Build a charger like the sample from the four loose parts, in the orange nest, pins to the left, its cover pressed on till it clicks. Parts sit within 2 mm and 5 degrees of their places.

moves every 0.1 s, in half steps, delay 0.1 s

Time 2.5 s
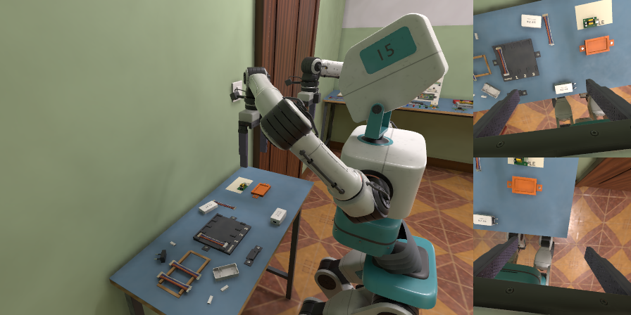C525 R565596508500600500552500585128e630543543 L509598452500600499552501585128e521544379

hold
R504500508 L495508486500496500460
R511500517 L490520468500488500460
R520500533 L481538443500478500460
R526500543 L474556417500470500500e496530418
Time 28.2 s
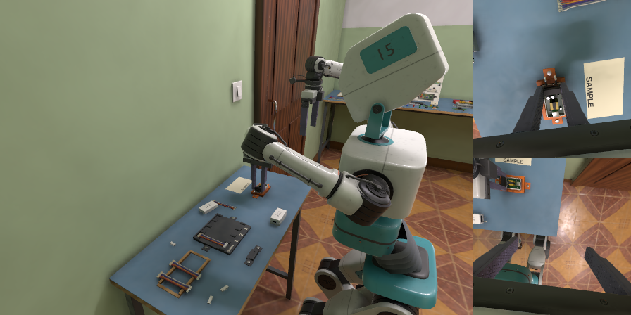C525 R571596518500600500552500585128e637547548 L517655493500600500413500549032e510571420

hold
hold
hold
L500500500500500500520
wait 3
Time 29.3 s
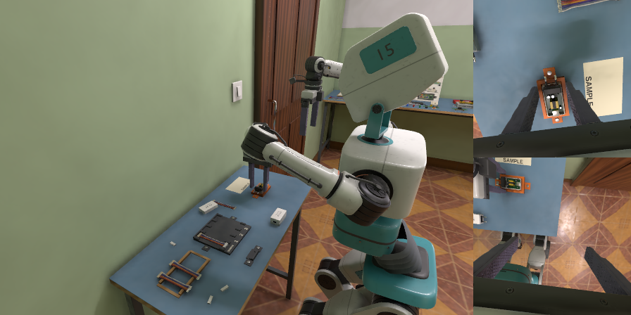C525 R570596518500600500552500585128e637547548 L516653493500600500413500549052e510570419

L467472482502506502500
L442484469502508502500
L424496458500510502500
L409502449500512504500
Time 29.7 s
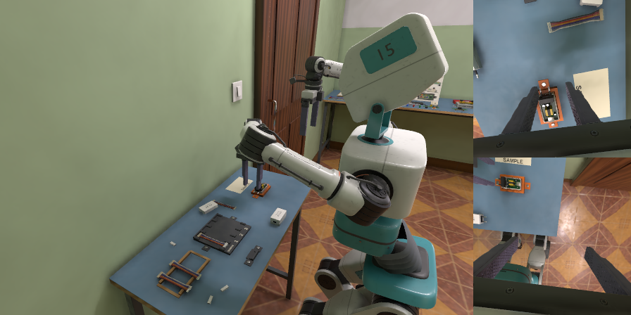C525 R571596518500600500552500585128e637547548 L507649488499600501415499553052e509569414

L401502445502514504500
L399500443502514504500
L397500443500514504500e488508457
L401500445500514506500
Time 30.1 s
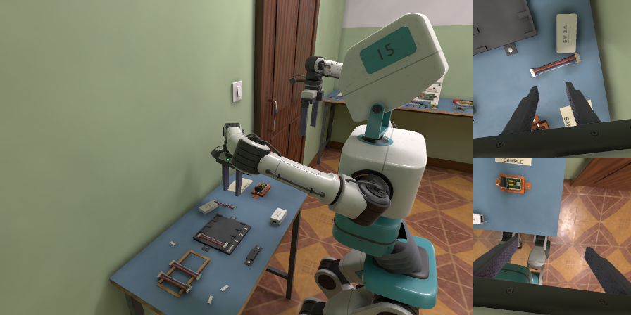C525 R570596518500600500552500585128e637547548 L485649476497600503421496562052e504572402

L409500449500514506500
L426502458500510504500
L444502471500508502500
R500500500 L469506484
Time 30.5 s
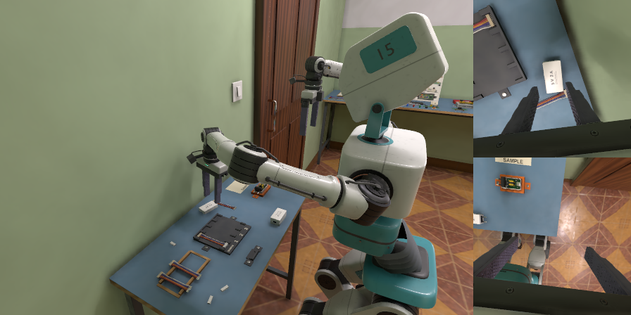C525 R570596518500600500552500585128e637547548 L467649466495600504427494568052e501575395

L486512491500502502500
L496510496
hold
L500500502
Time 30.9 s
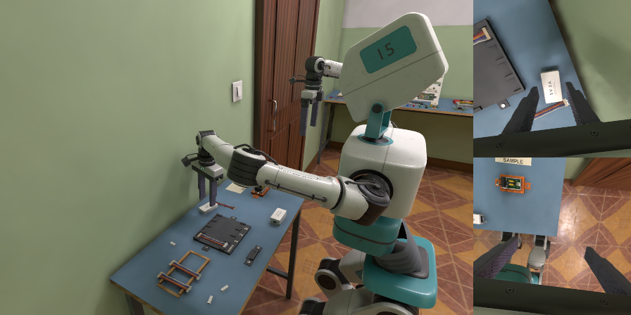C525 R570596518500600500552500585128e637547548 L464651464494600504429493570052e501577394

hold
L500502500
L502512502498500498500
L502522502
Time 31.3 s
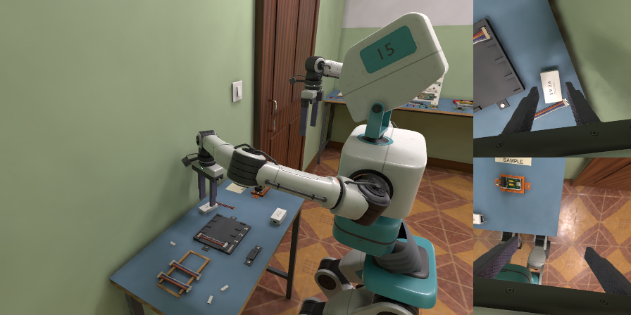C525 R570596518500600500552500585128e637547548 L464651464494600504429493570052e501577394

L502530504498502498500
L502530502
L500524500
L500516500
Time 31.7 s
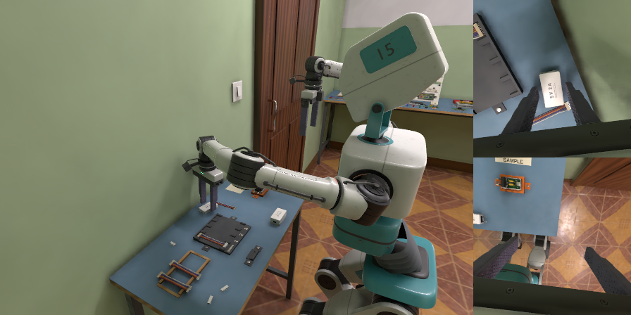C525 R570596518500600500552500585128e637547548 L465657465495600502429495570052e500579396

hold
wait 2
L500500500500500500476
hold
hold
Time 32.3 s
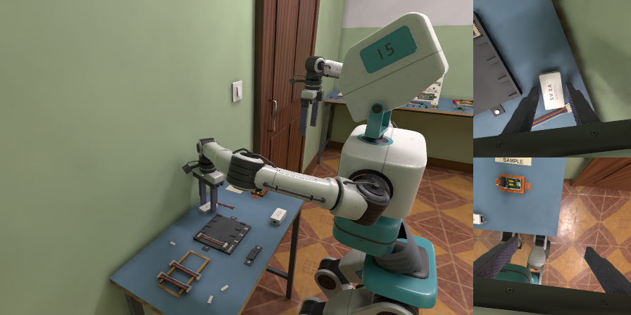C525 R570596518500600500552500585128e637547548 L465659465495600502429495570052e500580396

hold
hold
hold
L500496500
L500484500
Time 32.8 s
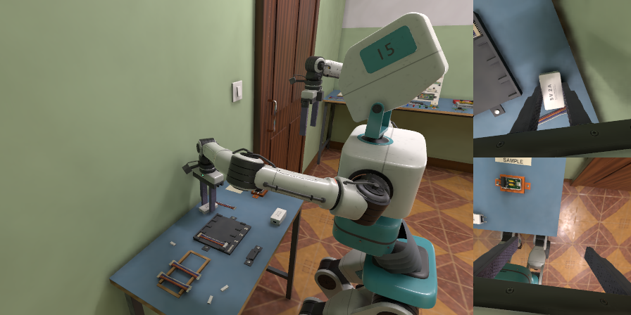C525 R570596518500600500552500585128e637547548 L465659465495600502429495570037e500580396

L502466502502496500500
L506452504502486500500
L516448509500474498500
L529464519500450496500e511472515
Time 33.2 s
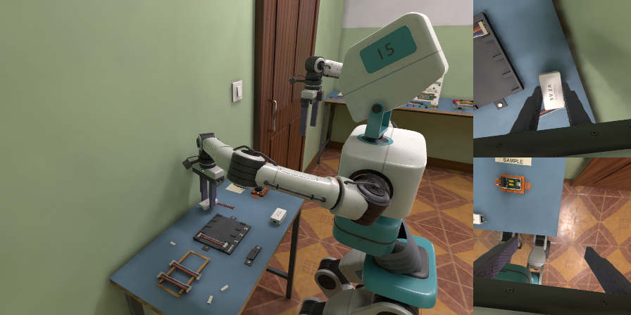C525 R570596518500600500552500585128e637547548 L466651465495600503424494565037e501576396

L541484526502428496500e511474517
L550496531502412496500e511480519
L556500535504402494500e511480523
L558500537504396494500
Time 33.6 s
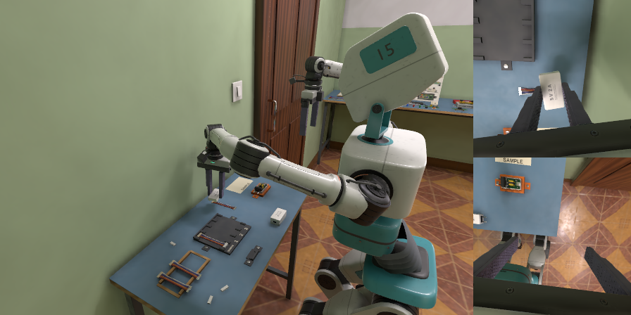C525 R570596518500600500552500585128e636547548 L474647470496600502403496523037e503572399

L558500537502394494500
L560500537500396494500
L558500537500396496500
L558500537500394496500e524472537
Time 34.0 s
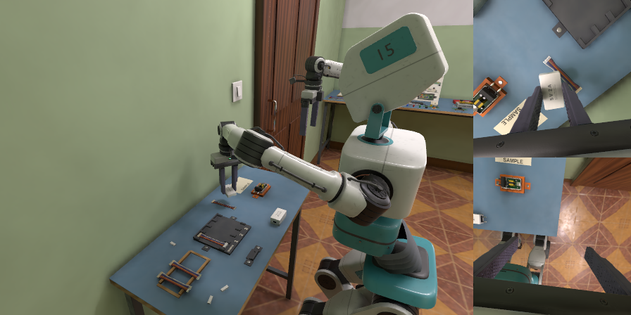C525 R570596518500600500552500585128e636547548 L486647478499600501415500448037e506568405

L558500537500394496500e528470539
L558500537500396496500
L558500537500396496500
L558498535498394496500
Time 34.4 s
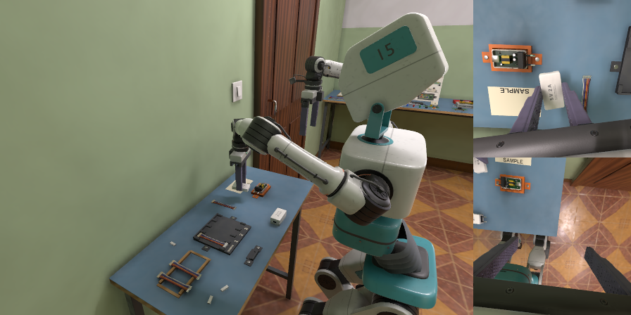C525 R570596518500600500552500585128e636547548 L499648486500600500478501403037e512562414

L558500535496394494500
L558500537496398496500
L554500535498404496500e530490537
L543498528498420498500e523494527
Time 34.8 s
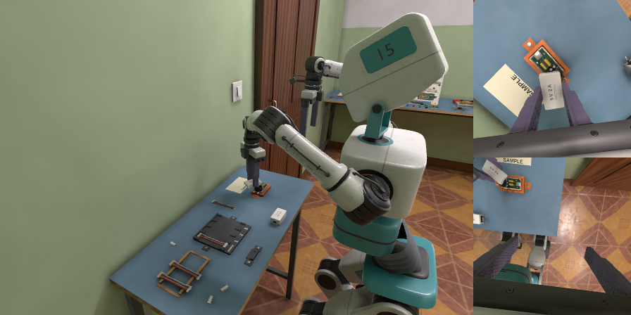C525 R570596518500600500552500585128e636547548 L512648494503600499553498415037e520558423

L533502520498440498500e519496521
L519510511498464498500
L508514506500484498500
L504510502500494500500
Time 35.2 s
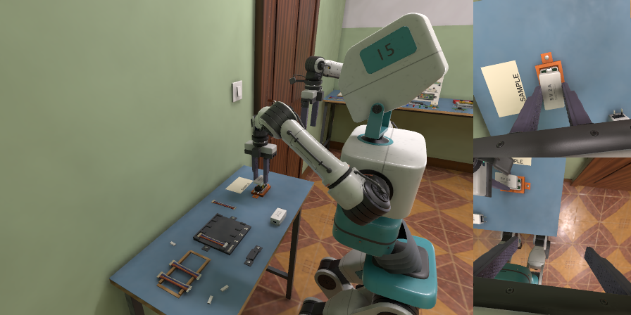C525 R570596518500600500552500585128e636547548 L520648498504600499585496448037e524557428

hold
hold
hold
hold
L500504500
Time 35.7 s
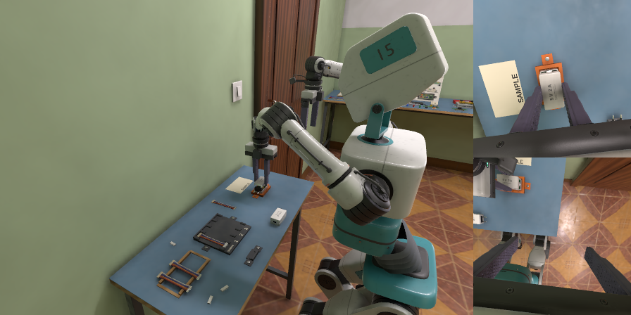C525 R570596518500600500552500585128e637547548 L520649499504600499587496451037e524557428

L500510500
L500512500
L500512500
L500512500
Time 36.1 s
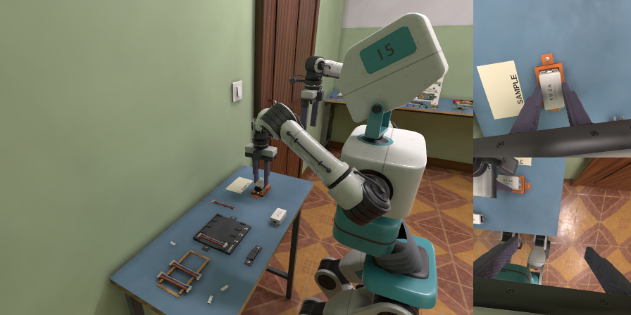C525 R570596518500600500552500585128e637547548 L520651499504600499587496450037e524558429

L500512500
L500512500
L500510500
hold
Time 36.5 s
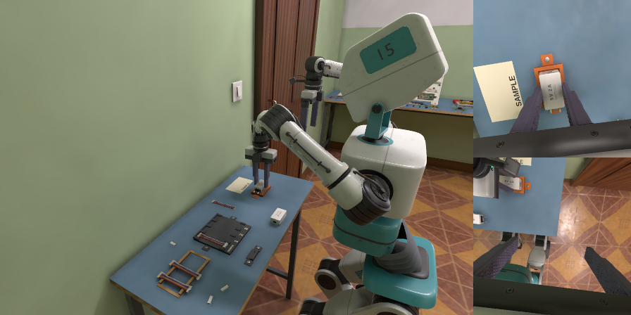C525 R570596518500600500552500585128e637547548 L520654499504600499587496450037e524559429

hold
L498508500
L498514500
L500520500
L500526500
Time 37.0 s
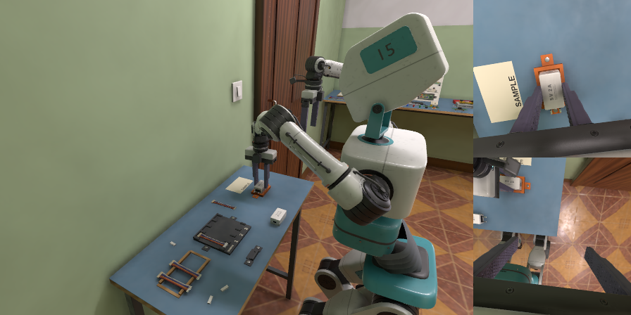C525 R571596518500600500552500585128e637547548 L520654499504600499587496451037e523559430

L500530500502500500500
R498502502500500500500 L500532500
L500530500500500498500
hold
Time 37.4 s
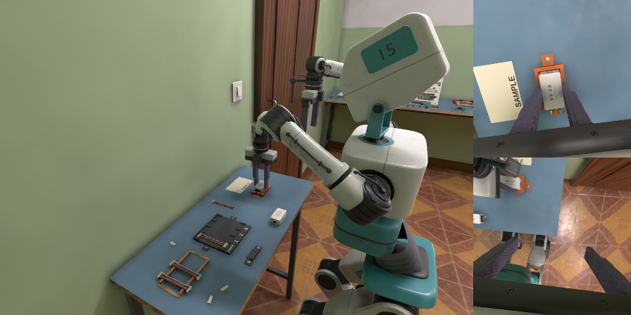C525 R571596518500600500552500585128e637547548 L520655499503600500587497451037e523559430

R496500502 L500518498
L500506498
L500504498
hold
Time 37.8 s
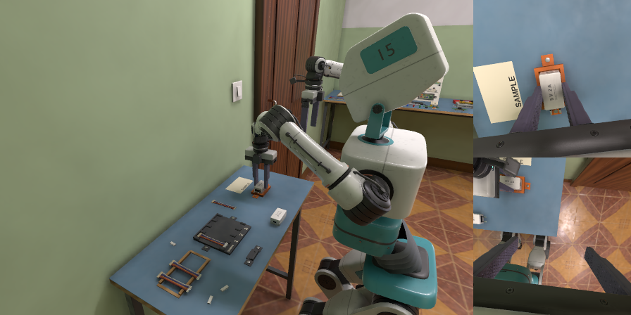C525 R571596518500600500552500585128e637548548 L520655499504600500587496451037e523559429

hold
hold
L500500500500500500500
hold
hold
hold
L500500500500500500515
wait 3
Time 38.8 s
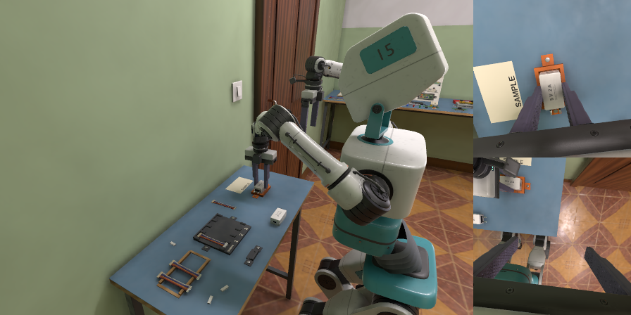C525 R570596518500600500552500585128e637547548 L520655499504600500587496451037e523559429

hold
hold
hold
L500488500
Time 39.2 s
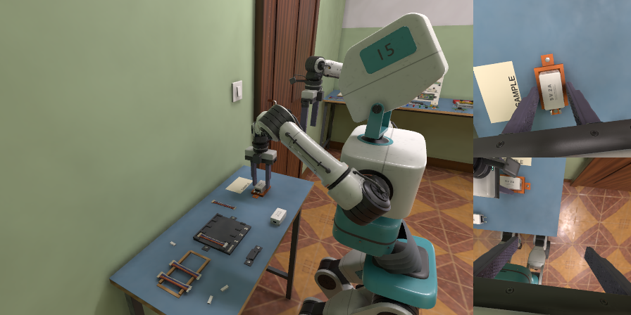C525 R570596518500600500552500585128e637547548 L520655499504600500587496451052e523559429

L500470500
L500440500
L500412498
L500398500
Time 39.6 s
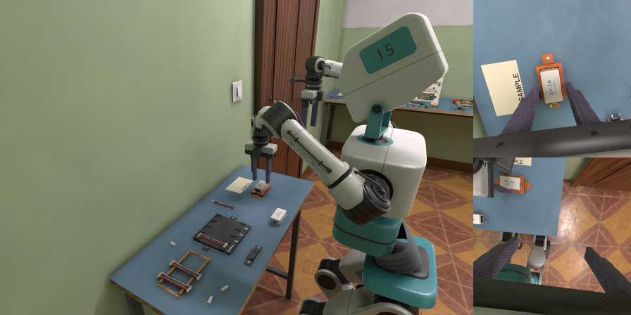C525 R570596518500600500552500585128e637547548 L520645499504600500587496451052e524556428

L500398500
L500418500
L500444500
L500472500
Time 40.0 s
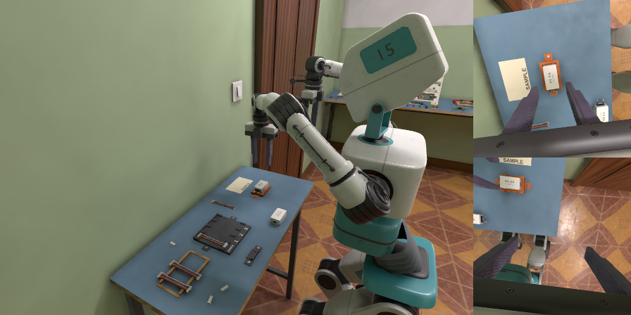C525 R570596518500600500552500585128e637547548 L520625499504600500587496451052e528550425

hold
L500500500
hold
hold
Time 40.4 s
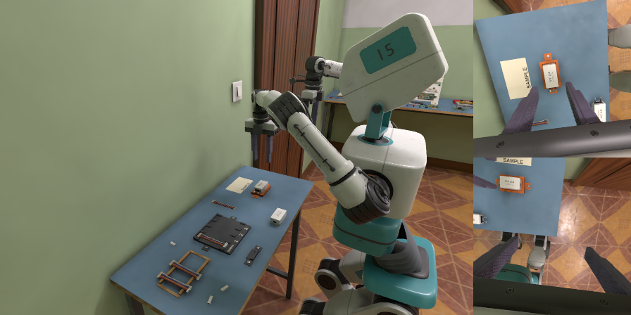C525 R570596518500600500552500585128e637547548 L520623499504600500587496451052e529549425

hold
hold
hold
hold
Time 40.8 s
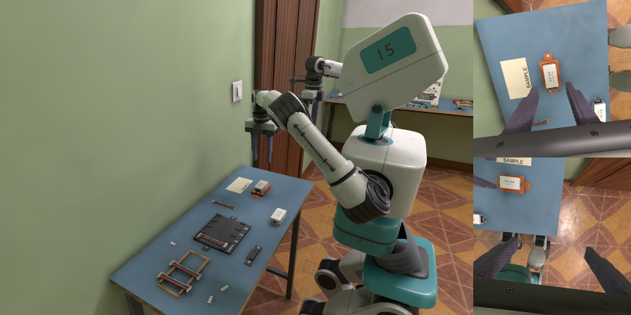C525 R570596518500600500552500585128e637547548 L520623499504600500587496451052e529549425

hold
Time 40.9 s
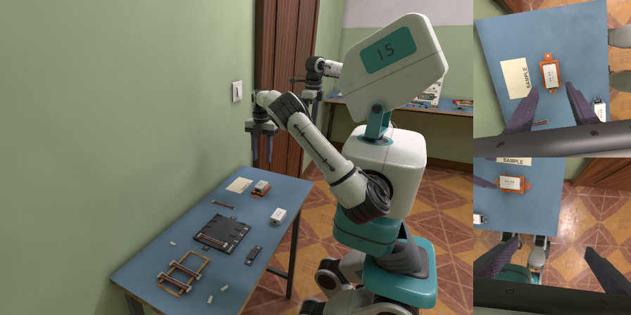C525 R570596518500600500552500585128e637547548 L520623499504600500587496451052e529549425

hold
hold
hold
hold
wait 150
done
